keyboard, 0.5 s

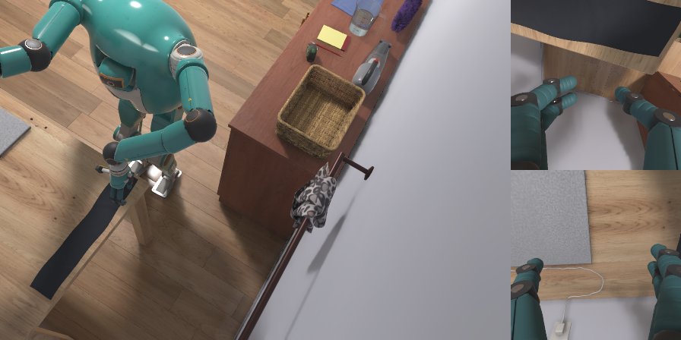R -729 1164 671, 0 100 0, 87 0 -49, 126, tips 0 -75 146, 12 74 147, -12 74 147. L -232 1373 553, 3 99 -15, 30 13 94, 46, tips 0 32 146, 12 -31 147, -12 -31 147. Camera 1518, 15 89 44, 99 -17 0

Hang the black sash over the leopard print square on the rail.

L> a66 f52 w30 i8 e6 j1 x1
